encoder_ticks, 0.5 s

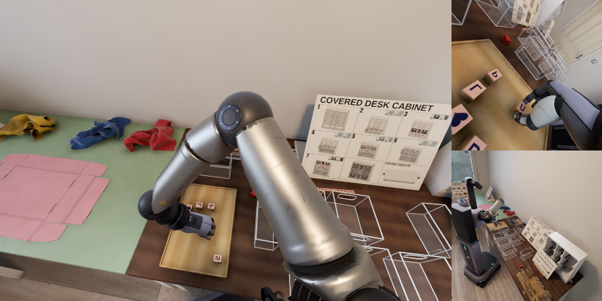R joints 116 -1 44 108 126 77 18, 323 -33 28, -2 -3 -100, -48 -88 3, 9, tips 13 23 104, 13 53 105, 6 37 60, -8 34 53. Torso joints 702. Base. Head -20 49. Camera 124 -27 612, 62 -22 -76, -34 -94 0
3366,2034,2544,3277,3486,2918,2253,9,13,23,104,13,53,105,6,37,60,-8,34,53,702,0,0,2048,1821,2606

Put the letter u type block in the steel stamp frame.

3495,2096,2614,3323,3565,3014,2217,0,13,34,102,15,42,102,6,37,56,-8,34,51,701,0,0,2048,1822,2605
